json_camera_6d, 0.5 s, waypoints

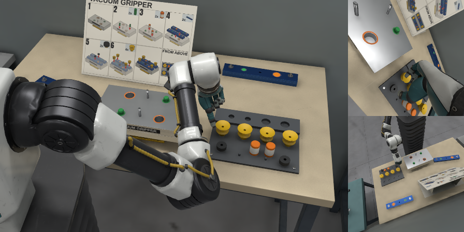R 112 8 1203, 27 87 41, -6 -41 91, 27, tips 15 18 125, 15 75 125, 6 43 74, -10 40 66, -21 39 59. Base. Camera 938, -1 -73 -68
{"arm": {"position": [0.112, 0.008, 1.203], "rotation": [-0.962, 0.265, 0.059, -0.058, -0.415, 0.908], "gripper": 0.027, "thumb": [0.015, 0.018, 0.125], "index": [0.015, 0.075, 0.125], "middle": [0.006, 0.043, 0.074], "ring": [-0.010, 0.040, 0.066], "little": [-0.021, 0.039, 0.059]}, "base": [0.000, 0.000, 0.000]}

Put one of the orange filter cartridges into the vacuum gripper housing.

{"arm": {"position": [0.229, 0.046, 1.194], "rotation": [-0.817, 0.025, 0.576, 0.506, -0.446, 0.738], "gripper": 0.027, "thumb": [0.015, 0.017, 0.125], "index": [0.015, 0.075, 0.125], "middle": [0.006, 0.043, 0.073], "ring": [-0.010, 0.040, 0.066], "little": [-0.021, 0.039, 0.059]}, "base": [0.000, 0.000, 0.000]}
